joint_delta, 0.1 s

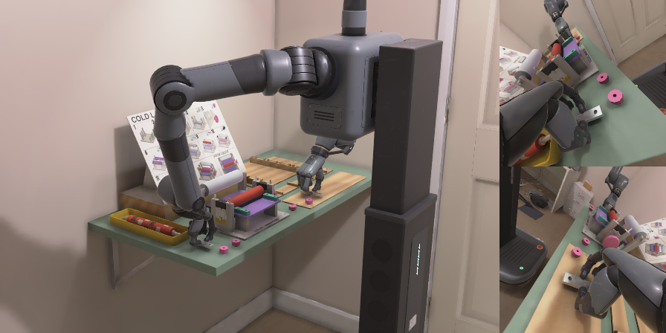R joints 46 82 -112 95 -4 27 37, 353 -323 8, 0 0 -100, 16 99 0, 5, tips 17 30 107, 25 59 109, 6 44 65, -13 41 58. L joints 69 65 -132 103 34 13 16, 396 211 6, 0 0 -100, -14 99 0, 5, tips 17 -30 107, 25 -58 110, 6 -44 65, -13 -41 57. Torso joints 759. Base. Camera -740 1518 799, 56 -77 -31, -80 -59 0

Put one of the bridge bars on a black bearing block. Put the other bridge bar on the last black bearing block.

R527510489528483486531495t502509497i499491495m500501498r500501499 L550524478548490486524495t502491496i499509495m500499498r500500500 B500500500
